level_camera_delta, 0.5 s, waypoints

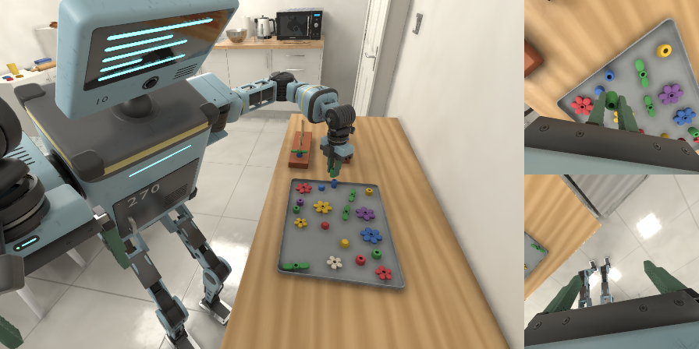R -239 284 171, 0 100 0, -64 0 -77, 110. L 232 553 776, 1 100 -1, 51 -1 -86, 21. Base. Camera 1429, -3 58 81, 100 5 0

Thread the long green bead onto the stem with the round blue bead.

R500500500 L454451602500468501497
